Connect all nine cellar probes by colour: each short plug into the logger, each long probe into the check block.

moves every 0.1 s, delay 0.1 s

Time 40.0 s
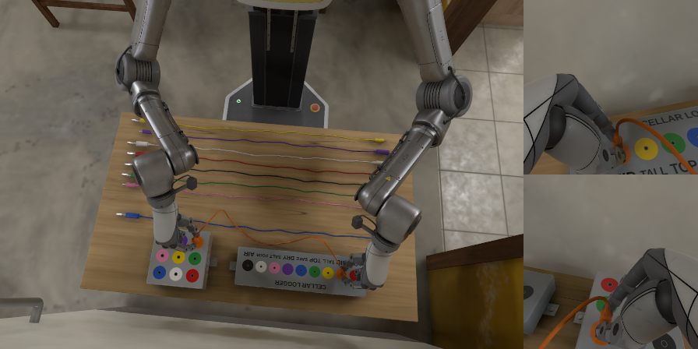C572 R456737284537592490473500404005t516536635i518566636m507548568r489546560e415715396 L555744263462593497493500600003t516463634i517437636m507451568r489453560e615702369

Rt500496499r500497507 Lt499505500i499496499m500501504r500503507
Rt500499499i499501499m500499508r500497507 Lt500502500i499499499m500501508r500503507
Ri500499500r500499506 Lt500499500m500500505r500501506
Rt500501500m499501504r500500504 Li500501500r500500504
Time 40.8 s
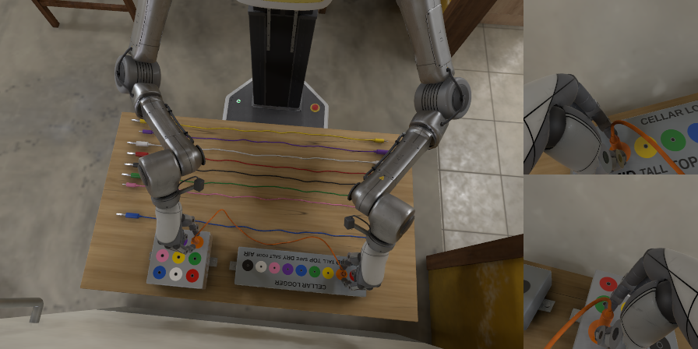C572 R456737284532594491473500404009t516533634i517569635m507547578r489543571e416714394 L554744263467595498493500600007t516466634i517433635m507453577r489457571e614701367

Rt500504500i500495500 Lt501495500i500505500
Ri500495500 Lt501495500i501505500
Rt501504500i501495500 Lt500499500
Rt500501500i500499500 Lt501489496i502511496m500500499r500500499
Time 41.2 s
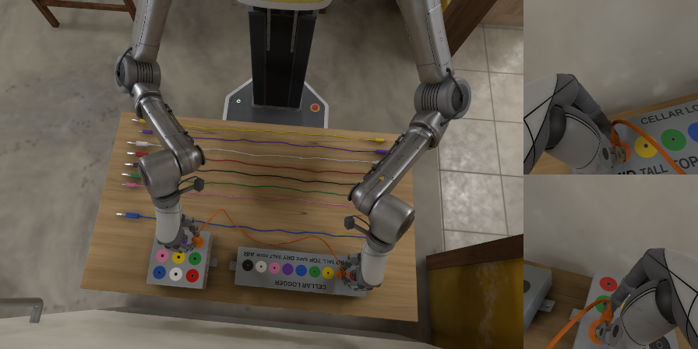C572 R456737284532594491473500404004t516536634i517565636m507547580r489543571e416714394 L554744263467595498493500600002t516462635i517437636m507453580r489457571e614701367

Rt501510497i502488496m500500499r500500499 Lt503474489i505526488m500500496r500500497
Rt503525490i505474488m500500497r500500497 Lt505461480i507537479
Rt505538481i508462479 Lt505461479i508537478m500500497r500500497
R499502501t505538480i508462478m500500497r500500497e498497498 L500501501t505461479m500500497r500500497
